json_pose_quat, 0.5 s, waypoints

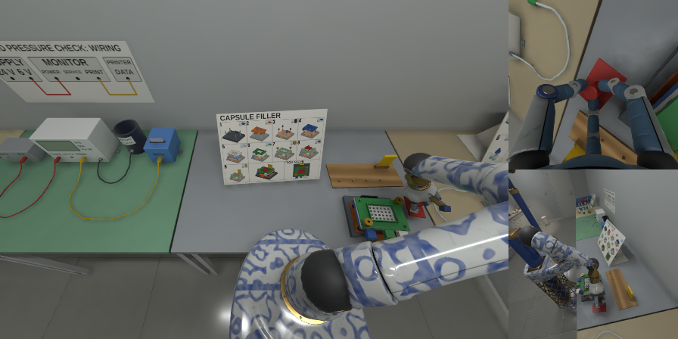R 331 -462 71, -9 -52 -85, 14 83 -53, 21, tips 0 -19 146, 15 9 146, -17 10 146. Base. Head 0 55. Camera 11 151 751, 57 0 -82, 0 -100 0
{"arm": {"position": [0.331, -0.462, 0.071], "rotation": [0.022, -0.081, -0.958, 0.276], "gripper": 0.021, "thumb": [0.000, -0.019, 0.146], "index": [0.015, 0.009, 0.146], "middle": [-0.017, 0.010, 0.146]}, "base": [0.000, 0.000, 0.000], "head": [-0.002, 0.960]}

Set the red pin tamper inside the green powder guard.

{"arm": {"position": [0.331, -0.462, 0.131], "rotation": [0.137, -0.488, -0.829, 0.238], "gripper": 0.007, "thumb": [0.000, -0.009, 0.142], "index": [0.002, 0.001, 0.139], "middle": [-0.002, 0.002, 0.139]}, "base": [0.000, 0.001, 0.000]}
